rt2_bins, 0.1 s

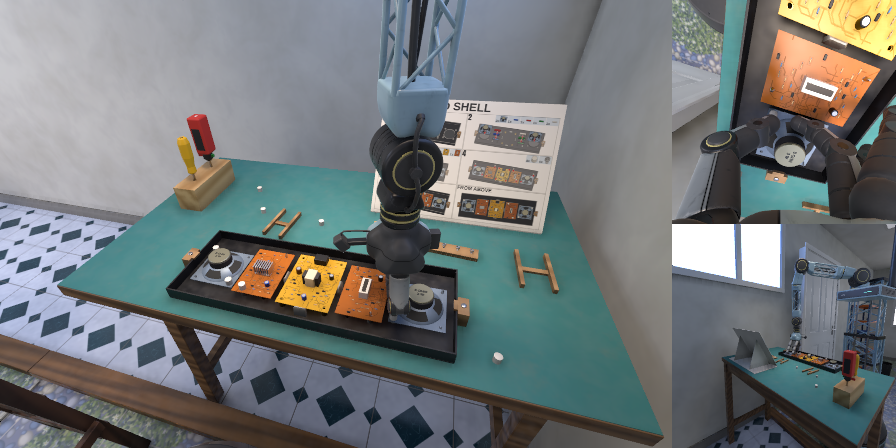R 484 -292 47, -2 -2 -100, 89 46 -2, 13, tips 0 -17 173, 30 125 157, 0 19 179, -30 120 161. Base. Camera 87 -413 523, 69 41 -60, 48 -88 -4

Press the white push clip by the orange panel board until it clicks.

0 128 128 129 128 128 128 221 128 127 128 128 128 128 128 128 128 128 127 129 128 128 128
